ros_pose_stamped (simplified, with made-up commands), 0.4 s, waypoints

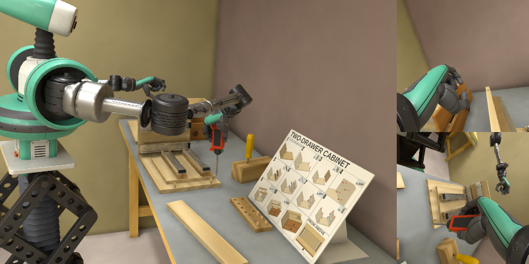R 557 -198 217, 34 20 -92, -50 86 0, 35, tips 6 17 124, 22 66 124, 5 69 124, -11 72 121, -28 67 109. L 581 282 287, 69 -32 -65, -72 -15 -68, 10, tips 17 -29 106, 18 -65 108, 7 -44 74, -10 -40 66, -21 -39 60. Base. Camera -214 -1251 646, 52 80 -30, 84 -53 5
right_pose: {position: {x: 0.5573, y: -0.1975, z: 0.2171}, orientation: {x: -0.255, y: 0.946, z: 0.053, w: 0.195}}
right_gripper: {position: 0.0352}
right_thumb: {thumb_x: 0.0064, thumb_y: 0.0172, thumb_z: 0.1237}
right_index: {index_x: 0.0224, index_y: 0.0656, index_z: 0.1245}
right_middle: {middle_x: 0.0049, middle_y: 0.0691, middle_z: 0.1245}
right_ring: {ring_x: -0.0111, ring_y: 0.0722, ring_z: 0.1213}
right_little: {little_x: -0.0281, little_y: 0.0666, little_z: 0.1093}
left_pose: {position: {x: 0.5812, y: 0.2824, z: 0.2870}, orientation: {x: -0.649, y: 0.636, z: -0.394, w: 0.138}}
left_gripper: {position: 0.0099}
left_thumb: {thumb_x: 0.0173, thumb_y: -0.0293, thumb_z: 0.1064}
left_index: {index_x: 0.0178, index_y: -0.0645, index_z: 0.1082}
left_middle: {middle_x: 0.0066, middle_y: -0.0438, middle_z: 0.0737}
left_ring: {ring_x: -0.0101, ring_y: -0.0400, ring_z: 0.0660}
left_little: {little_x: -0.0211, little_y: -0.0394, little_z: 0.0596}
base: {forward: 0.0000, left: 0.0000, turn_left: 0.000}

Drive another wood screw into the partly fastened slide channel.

right_pose: {position: {x: 0.5571, y: -0.2002, z: 0.2177}, orientation: {x: -0.255, y: 0.945, z: 0.054, w: 0.196}}
right_gripper: {position: 0.0203}
right_thumb: {thumb_x: 0.0103, thumb_y: 0.0632, thumb_z: 0.1057}
right_index: {index_x: 0.0206, index_y: 0.0443, index_z: 0.1164}
right_middle: {middle_x: 0.0048, middle_y: 0.0558, middle_z: 0.1202}
right_ring: {ring_x: -0.0111, ring_y: 0.0668, ring_z: 0.1202}
right_little: {little_x: -0.0267, little_y: 0.0646, little_z: 0.1092}
left_pose: {position: {x: 0.5810, y: 0.2796, z: 0.2879}, orientation: {x: -0.649, y: 0.636, z: -0.393, w: 0.139}}
left_gripper: {position: 0.0103}
left_thumb: {thumb_x: 0.0172, thumb_y: -0.0284, thumb_z: 0.1065}
left_index: {index_x: 0.0179, index_y: -0.0645, index_z: 0.1082}
left_middle: {middle_x: 0.0066, middle_y: -0.0439, middle_z: 0.0738}
left_ring: {ring_x: -0.0102, ring_y: -0.0399, ring_z: 0.0660}
left_little: {little_x: -0.0216, little_y: -0.0394, little_z: 0.0590}
base: {forward: 0.0102, left: -0.0710, turn_left: -0.002}
